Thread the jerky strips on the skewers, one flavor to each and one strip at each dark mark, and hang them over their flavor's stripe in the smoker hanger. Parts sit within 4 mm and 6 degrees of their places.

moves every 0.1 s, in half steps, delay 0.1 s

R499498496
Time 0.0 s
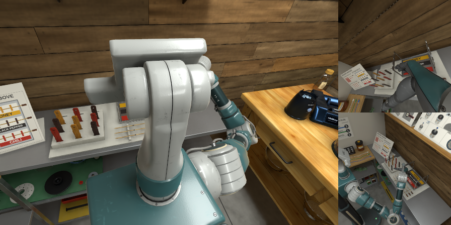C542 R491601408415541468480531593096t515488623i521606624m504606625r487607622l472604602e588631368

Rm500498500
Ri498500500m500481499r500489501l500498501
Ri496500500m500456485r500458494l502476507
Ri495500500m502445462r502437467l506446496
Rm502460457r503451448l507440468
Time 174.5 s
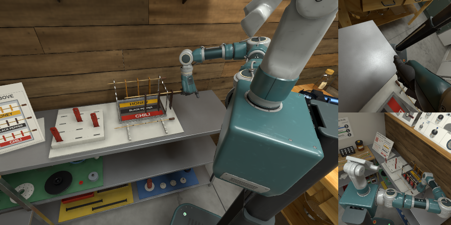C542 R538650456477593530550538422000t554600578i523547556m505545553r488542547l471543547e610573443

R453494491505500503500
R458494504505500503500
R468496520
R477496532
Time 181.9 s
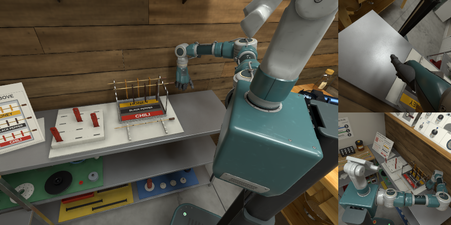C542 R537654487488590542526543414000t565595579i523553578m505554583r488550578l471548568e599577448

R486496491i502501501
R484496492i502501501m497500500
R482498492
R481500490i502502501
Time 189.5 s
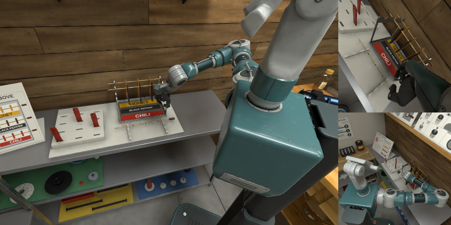C542 R508650428512599488442517580010t517529606i518566608m501542573r490540566l479539559e590580449

R476564510517542510500e435534501
R485574514519526510500i500499500
R490578517521512509500
R494574516520504507500
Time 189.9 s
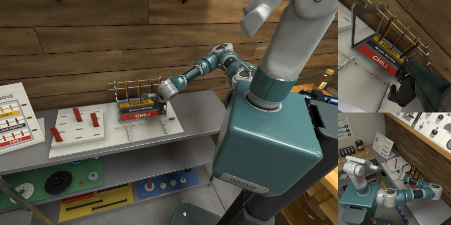C542 R502663431502600496469504595011t517528606i518567608m501542572r490540566l479539560e576587450

R497556511516500506500
R498534507511500503500
hold
hold
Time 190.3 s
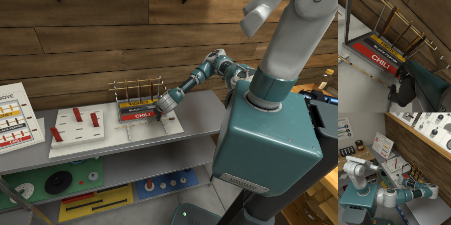C542 R501675435498600508471492595011t517528606i518567608m501542573r490540566l479539560e571593449

R501498498
Rm501501501
R501500498
R500504498
R499510496
R499518494
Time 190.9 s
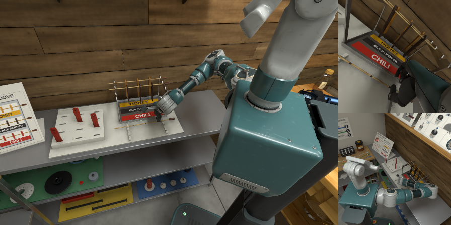C542 R501676435498600508471491595012t517528606i518568608m502543573r490540566l479539560e571594449

R498524492
R498528492
R499526494
R501522498m501501501
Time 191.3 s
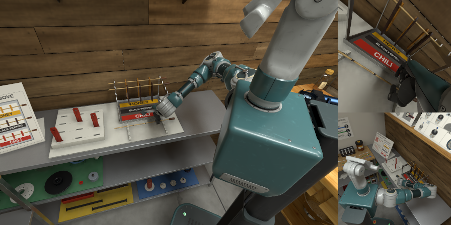C542 R500680434498600508471492595012t517528606i518568608m502543573r490540566l479539560e569596448

R501518498
R501512498
R501506498
R501502498
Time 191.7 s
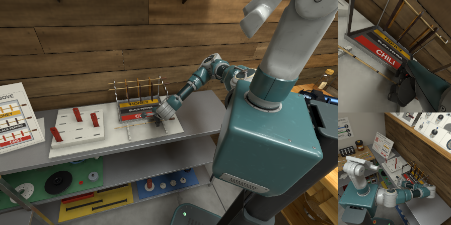C542 R500685434498600508471492595012t517528606i518568608m503543573r490540566l479539560e568598447

hold
Rm501501502
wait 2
Rt500501500i500497499m501501501
Rt500504500i500494499
hold
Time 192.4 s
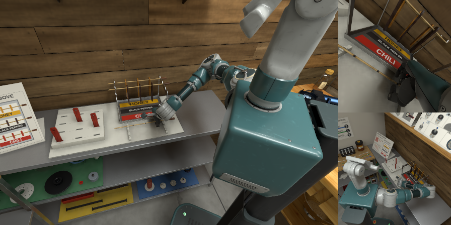C542 R500685434498600508471492595011t517529606i518567608m504543574r490540566l479539560e568599447

Ri500495500
Rt500502500i500494499
Ri500494499
Rt500502500i501494499
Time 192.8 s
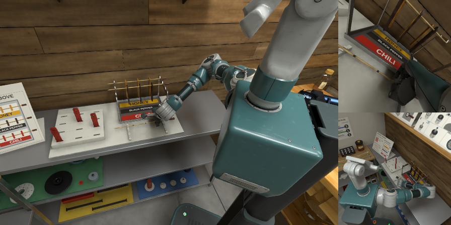C542 R500685434498600508471492595005t517533606i518563608m505543573r490540566l479539560e568598447

Rt500502500i501494499m500501501
Rt500502500i501494499
Rt500502500i500495500
Rt500503500i500495500
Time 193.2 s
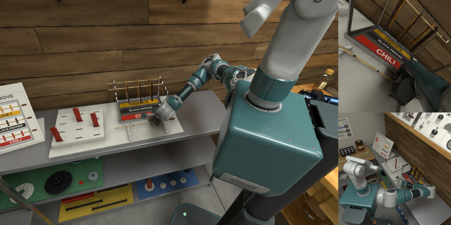C542 R500685434498600508471492595000t517535606i519557608m505543573r490540566l479539560e568598447

Ri500495499
Rt500503500i501495499
Rt500498500i500498499
Rt501500498i501497498m500501500r500500499l500500499
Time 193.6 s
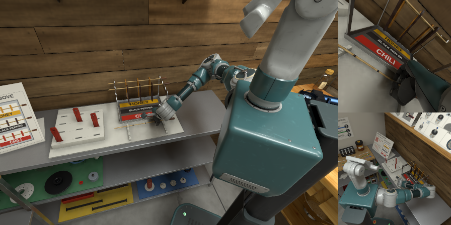C542 R500685434498600508471492595000t517537607i519554609m505543573r490540566l479539560e568598447

Rt501502498m501500497r500500497l501500497
Rt500504498i500497498
Rt500503499m501500497r500500497l501500497
Rm501500497r500500497l500500498
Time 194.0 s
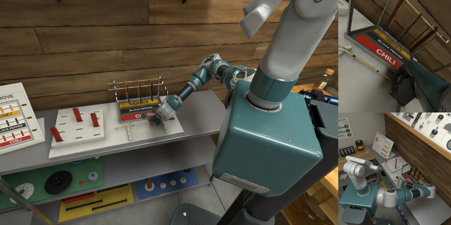C542 R500685434498600508471492595000t518537605i519553607m506543571r490540563l479539557e568598447

R501498498m500500497l500500498
R501496498m500500497r500501497l500501498
R501490498
R500484498
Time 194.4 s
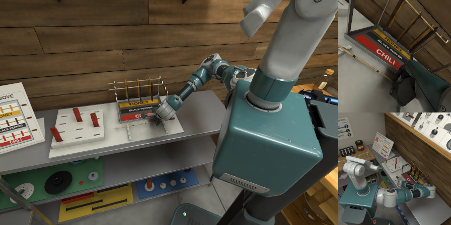C542 R500685434498600508471492595000t518537605i519553607m506543567r490541560l478540554e568598447

R500478498m500501499r500501499l500501499e503484505
R501470498
R501464498
R501460498
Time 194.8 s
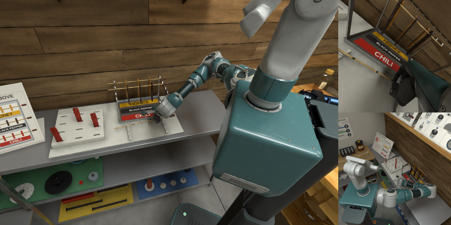C542 R500680434498600508471492595000t518538605i519553607m506544566r490542559l478541553e568596448

R501466498
R501476496
R500488498
hold
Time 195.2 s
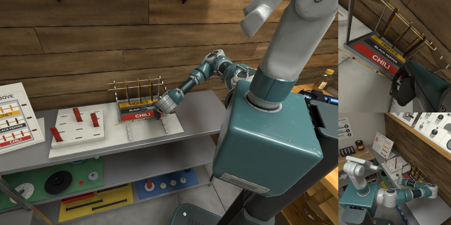C542 R500674434498600508471492595000t518538605i519553607m506544566r490542559l478541553e570594449

hold
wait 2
R503488497
R506472499498500500500
R508446500497502503500
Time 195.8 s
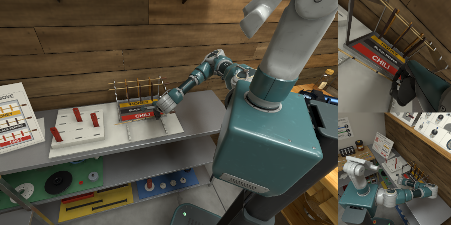C542 R500673434498600508471492595000t518538605i519553607m506544566r490542559l478541553e570593449

R511426502495502503500
R513408501495500503500
R515400503493500504500
R515398503493500504500
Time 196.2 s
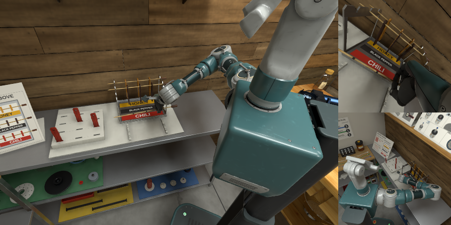C542 R502659434496600505472494596000t518538605i519553607m506544566r490542559l478541553e577587450

R514400505493500504500
R510414514494500501500
R504432526494500501500
R495458540
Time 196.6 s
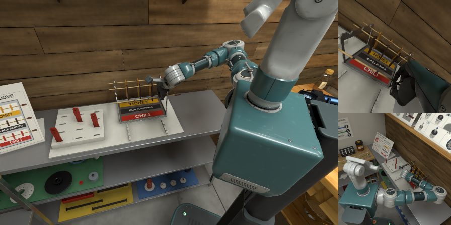C542 R504640436494600500472498596000t518538605i519553607m506544566r490542559l478541553e587580450

R488476554498500500500
R484494561
R483506564
R487510548
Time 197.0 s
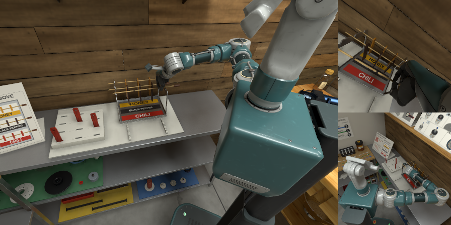C542 R502634447493600498472500596000t518538605i519553607m506544566r490542559l478541553e591578449

R491506531500500502500
R497502513
hold
R501498498
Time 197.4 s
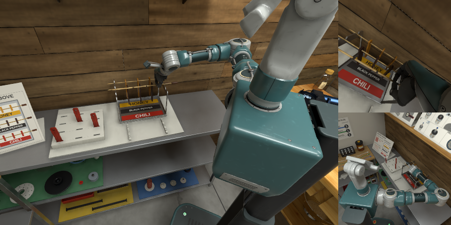C542 R500636455493600498472500596000t518538605i519553607m506544566r490542559l478541553e592578449

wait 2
R499502496
R499508496
R500518498
R501524498
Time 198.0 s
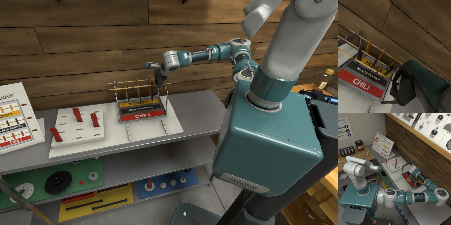C542 R500637455493600498472500596000t518538605i519553607m506544566r490542559l478541553e591578449

R501526498e499496502
R501524498500502502500
R500520498
R501522496
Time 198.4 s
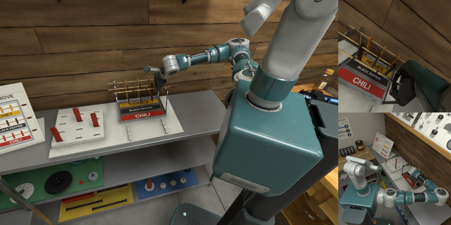C542 R500642455493600498473500596000t518538605i519553607m506544566r490542559l478541553e591578449

R501516498
R501510498
hold
hold
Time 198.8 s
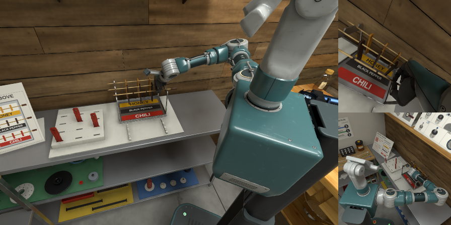C542 R500645455492600498473500596000t518538605i519553607m506544566r490542559l478541553e590579450

hold
Rt500501500i500499500
Rt499500500i500499500
Rt500499500i500501500
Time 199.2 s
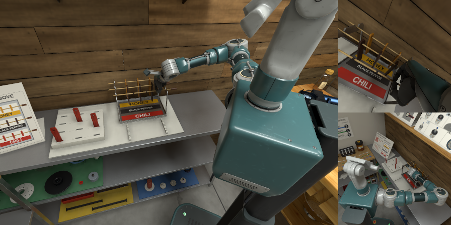C542 R500646455492600498473500596000t518538605i519553608m506544566r490542559l478541553e590579450

Rt500498500i500502500
Rt501497500i500503500
Rt500495500i499507500m500500502r500500502l500499501
Rt500491502i499511500r500498503l500499504
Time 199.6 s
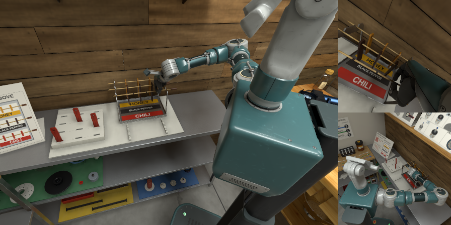C542 R500645455492600498473500596000t518535605i519555608m506544566r490542559l478541553e590579450

Rt500493502i499509500m500500502r500498504
Rt500497500m500500506r500498503l501499504
Rr500500502l501499503
R501498498m500500505r500500502
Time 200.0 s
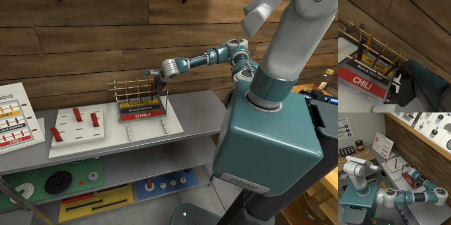C542 R500645455492600498473500596011t518528606i518565608m506544571r490539563l478539558e590579450

R501494498
R501486498r500500502
R501478498
R505468497r500501501
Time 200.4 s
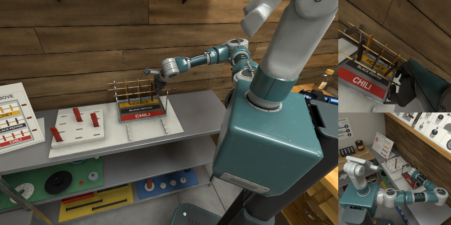C542 R500644455492600498473500596011t518528606i518565608m506544574r490539565l479539559e590579449

R511456495
R517444494
R523436492
R525440492
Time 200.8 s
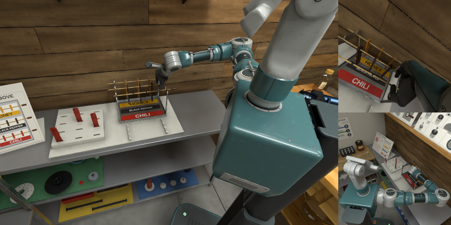C542 R502635454492600498473500596011t518528606i518565608m506544574r490540566l479539559e593577449

R519456493
R511476495
hold
hold
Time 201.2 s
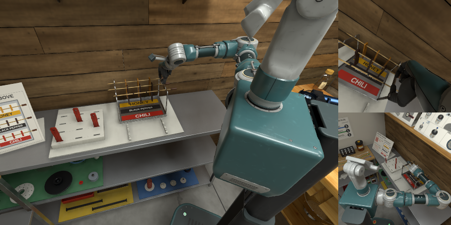C542 R505627454492600498473500596011t518528606i518565608m506544574r490540566l479539559e597575448

hold
Rt503501502i499504502m500500501
Rt523513503i499517509m499499515r500499505l500500502
R501498498t542531496i501550506m497529546r498509535l500499513
Rt543548482i503566490m497582543r493551554l493521540
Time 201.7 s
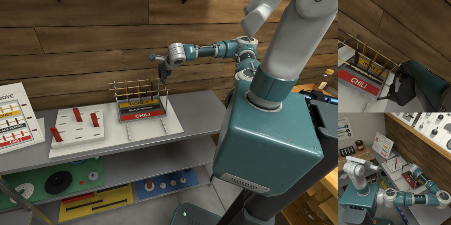C542 R505627454492600498473500596011t525531609i517572612m506543579r490540567l479539560e597575448

Rt522555470i507551484m499601512r493595530l481564536
Rt497548469i509526484m501573484r495587499l480581509
Rt490527481i507510491l486556488
Rt493510492i503501498m501507494l497517490
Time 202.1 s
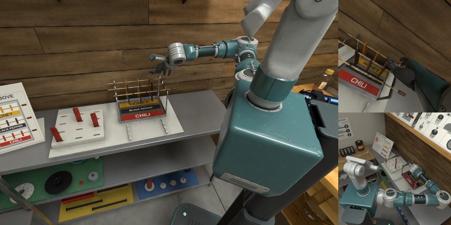C542 R505627454492600498473500596032t568592580i523639602m504641613r483625613l462598602e597575448

Rt499500501i499484510m500492505r500499500l499503497
Rt502497503i497459514m500468513r502481509l501493505
Rt502495505i497451506m500449507r503458509l506475509
Rt503496504i498461495m500452497r503451499l509460503
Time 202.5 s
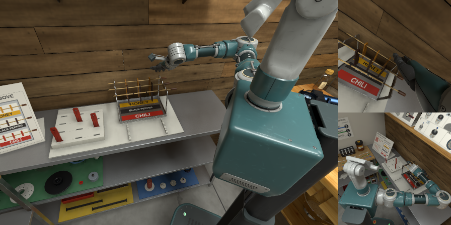C542 R505627454492600498473500596012t561601575i525621610m504634615r483631609l458615592e597575448

Rt503496503i500481494m500472493r502463492l508463495
Rt502498501i500492497
Rt501499501i500497499m500496498r500495497
Ri500498499l500498498
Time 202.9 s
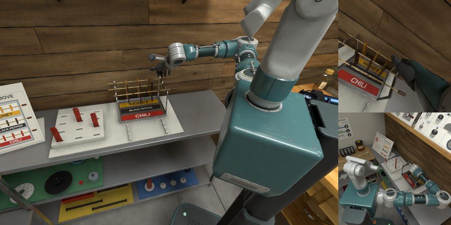C542 R505627454492600498473500596000t564596579i523582606m505586613r487579607l468571593e597575448

R503498497500492500500i499485491m500483490r501485491l502487491
R505496497500482498500i499476481m500473479r501476479l502481482
R511494495499464494500i500496497m500495497r500496497l500497497
R519494493500442492500t499500500i500497498m501497498r500498498l500498498
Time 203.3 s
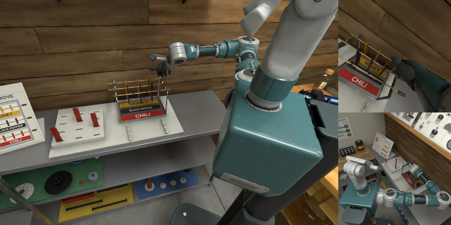C542 R506627454494600497465501594000t565596580i522562592m504564597r487559592l470554579e601574447

R525492492500426490500i500497497m501497497r501498497l500499498
R527490493500418490500i500496497m500495496r501496497l500498498
R525488494500414490500t499501500i500496496m500495496r500496496l500498498
R524490496500414490500t497501499i500496496m500496495r500496496l500498498e539498482
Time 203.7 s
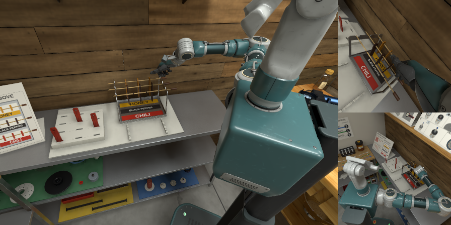C542 R510625453502600495428505569000t564596580i522561592m505563597r488559591l470554579e610573443

R524490496500414490500t499501500m500496495e524506490
R524492498500412490500i500497497m500497496r500498497
R526496498502412489500t499500500i500498497m500497497r500498497l500499499
R526502498504414491500t499500500i500498497m500498497l500499499
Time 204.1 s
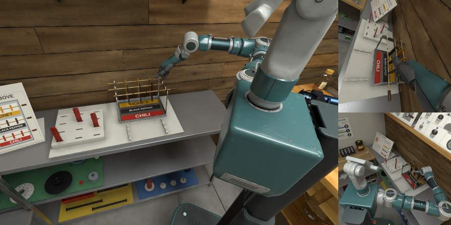C542 R516624453512599499402512516000t563597580i522557588m505558592r488555587l470553577e615573441

R526508496506414492500m500498497r500498498
R526514496508412492500t499500499i500499498r500499498l500499499
R526518496511412493500t503498500i500501500m500501500r500500499l500498496
R526524498513414495500
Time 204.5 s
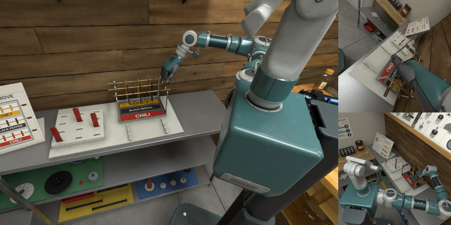C542 R521625453515598511411519458000t561597580i522555584m505556588r488553584l470551576e613573442

R526528496514414497500
R525530494516414498500
R523530494516414498500
R523532494516414498500
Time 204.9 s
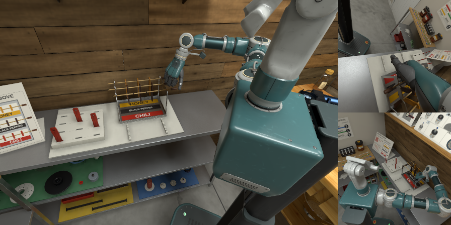C542 R526631453506596527452527417000t564595580i522556585m505557589r488554584l471550573e610573443

R521532495514418497500
R517536496512424497500
R511542502510438498500
R504552509508456498500
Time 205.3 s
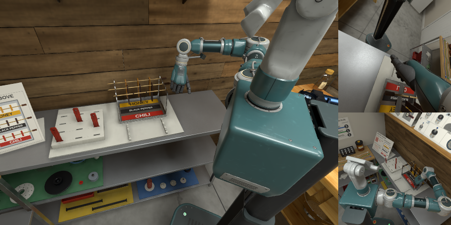C542 R529638453489593535505535407000t564595580i522556585m505557589r488554584l471550573e608573444

R496558517506474501500
R489564523504488501500
R487556524502496500500
R490540517
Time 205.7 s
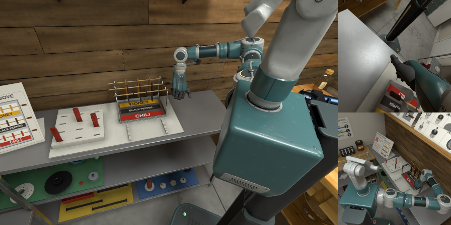C542 R528651458481592535526539412000t564595580i522556585m505557589r488554584l471550573e602576447

R496520507
R500506500
hold
R501498498
